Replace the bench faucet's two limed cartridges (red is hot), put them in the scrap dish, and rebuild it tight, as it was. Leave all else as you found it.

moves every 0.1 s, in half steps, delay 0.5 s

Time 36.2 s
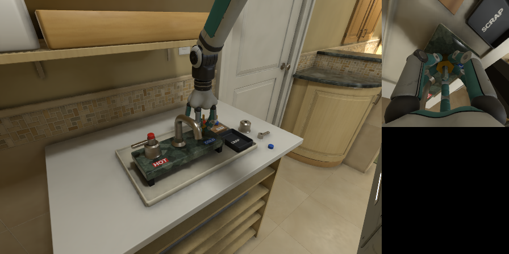C531 R512590404500600500532500405029t500476646i521493646m512517647r487518646l477493646e548450348

R503498501500502500500t500499500i501500500m500501500r500501500l499500500
R503498501500504500500
R502498499500510500500t500499500i501500500m501500500r500500499
R502498499500528500500m501500500l500499500
R502498499500552500500t500497499i503499499m502502499r498502499l498498499
R503498501500578500500t500494500i507498500m505507499r496505500l495496500
R503498501501596502500t500495500i506498500r495506500l495496499
R502498499501606502500t500498500m503505500r496505500l497498500
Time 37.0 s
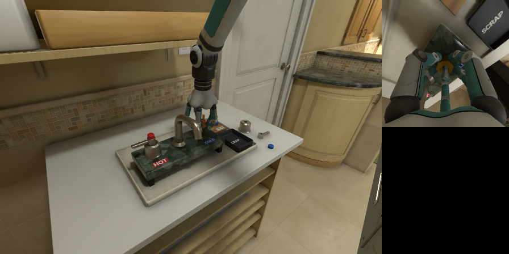C531 R512590404500600500532500405033t500474647i523493647m513519647r486520647l474493647e548450348

R502498499500608500500m501502500r498502500l499500500
R502498499500606500500r500500501l501500501
R502500499500606500500r501499500
R502498499500606500500r501499500l501500500
R502498499500606500500
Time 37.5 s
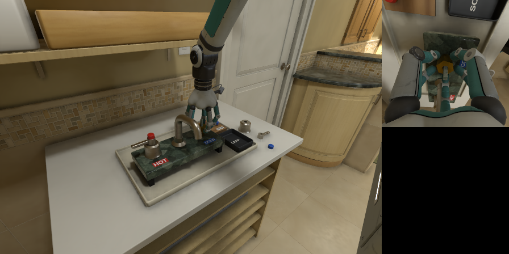C531 R512590404500600500469500405045t500468647i528491647m518524646r482525646l470490646e548450348

R502498499500608500500
R502498499500608500500
R502498499500606500500
R502498499500606500500
R502498499501606502500
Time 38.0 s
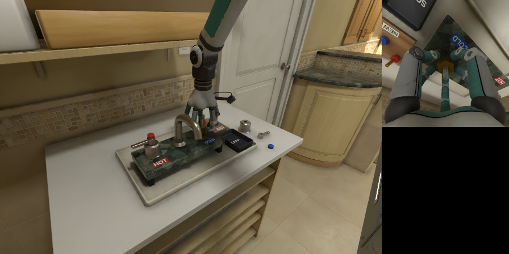C531 R512590404500600500404500473046t500469646i529491647m518525646r481526647l470490647e548450348

R502498499501606502500
R503498498500608500500
R502498499500608500500
R502500499500606500500
R502500499500606500500
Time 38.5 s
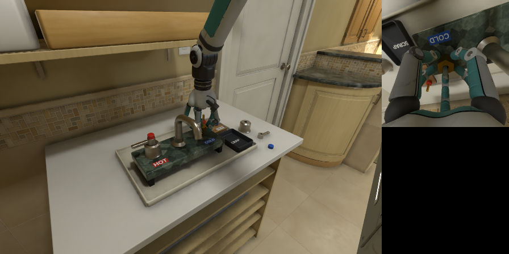C531 R512590404500600500424500565046t500469646i529491647m518525646r481525646l471490646e548450348

R502498499500606500500
R502498499501606502500
R502498499501608502500
R502498499500608500500
R503498501500606500500
